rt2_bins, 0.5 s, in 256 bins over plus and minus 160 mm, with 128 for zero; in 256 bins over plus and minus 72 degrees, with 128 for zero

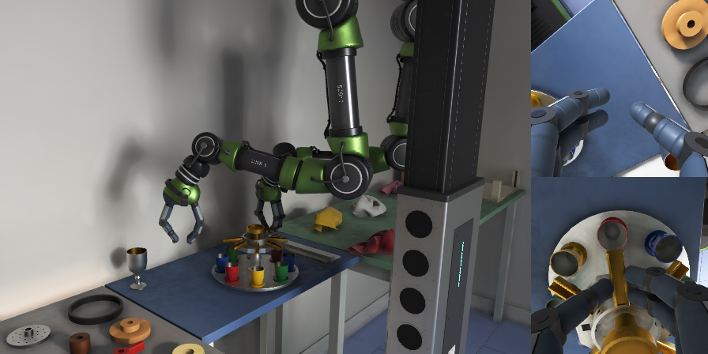R 406 23 936, -5 -1 -100, -100 4 5, 10, tips 0 -14 145, 12 13 146, -12 14 146. L 382 388 1003, 0 0 -100, 64 77 0, 19, tips 0 19 145, 12 -17 146, -12 -18 147. Base. Camera -530 1118 1410, 64 -74 -21, -75 -66 1

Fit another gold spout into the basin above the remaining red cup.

0 128 128 118 128 128 128 255 128 128 128 128 128 128 128 128 128 128 128 128 128 128 128 216 128 128 128 128 128 128 128 128 128 128 128 128
